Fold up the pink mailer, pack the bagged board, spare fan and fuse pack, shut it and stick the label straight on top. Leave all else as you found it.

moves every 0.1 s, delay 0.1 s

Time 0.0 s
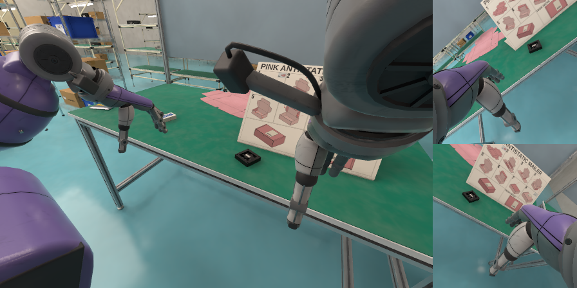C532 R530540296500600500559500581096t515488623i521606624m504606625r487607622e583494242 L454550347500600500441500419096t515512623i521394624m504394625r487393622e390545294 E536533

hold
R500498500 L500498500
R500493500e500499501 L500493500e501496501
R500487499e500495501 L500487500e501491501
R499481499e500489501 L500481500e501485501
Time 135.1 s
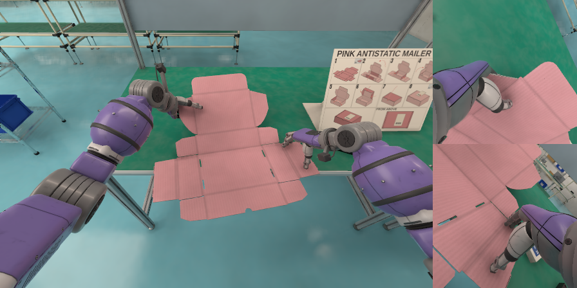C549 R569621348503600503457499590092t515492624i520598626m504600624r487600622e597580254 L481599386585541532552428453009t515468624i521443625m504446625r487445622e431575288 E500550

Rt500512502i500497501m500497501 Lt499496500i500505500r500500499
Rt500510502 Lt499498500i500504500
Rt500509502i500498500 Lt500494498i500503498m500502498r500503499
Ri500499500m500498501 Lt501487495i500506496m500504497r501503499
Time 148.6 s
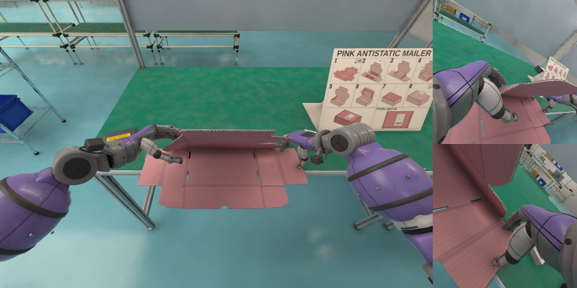C549 R564620345503600503459499591070t514503624i521584625m504591625r487593622e596580253 L474587327591542498497500400070t515496625i521412626m505411625r487409622e392576242 E500550

R500518497499500500500i500508500 L496524474503508500500i500499500
L498527475502505500500
L500528477501503500500m499500501r500502500
L501527481r500503500
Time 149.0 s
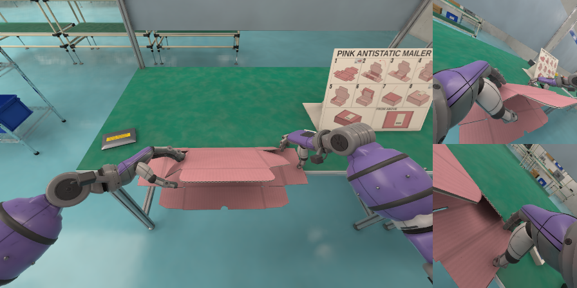C549 R564620345503600502459499591070t513503624i521584625m504592625r487593622e597580253 L472597316590543492489505401070t515496625i521411625m505411625r488408622e390575232 E500550

Rt502499500 L501527485r499503500
L502526488r499503500
L502524489r499503500
L502516493
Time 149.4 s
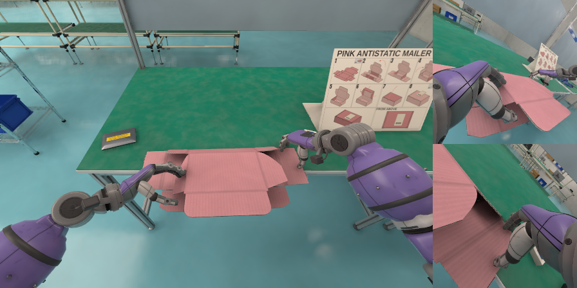C549 R564620345503600503459499591070t512503624i521584625m504592625r487593622e597580253 L472607309590542492489506401071t515496625i521410625m504409625r488410621e393578224 E500550

Lm499503500
R501518498
L503499503m499503500
L503482513
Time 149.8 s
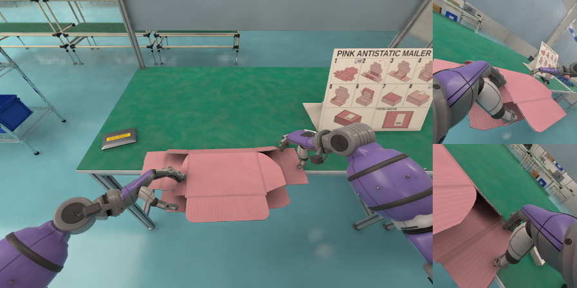C549 R564620345503600503459499591070t512503624i521584625m504592625r487593622e597580253 L472609308590543492489506401071t515496625i521411625m504410625r488411621e395580222 E500550

L504464525
L504456536498498500500r500499500
L505459541496495500500r500498501
L506462546495491500500m501498500
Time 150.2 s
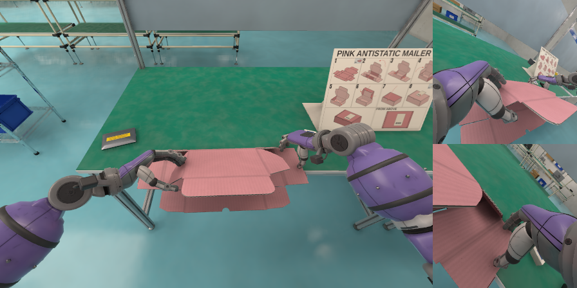C549 R564620345503600503459499591070t512503624i521585625m504592625r487593622e596580253 L473595318590542493490504401070t515496625i521411625m503413625r487412621e390576231 E500550

L509467548494488500500r500498500
L510475551494486500500
L510483554493485500500
L509491557491486499500
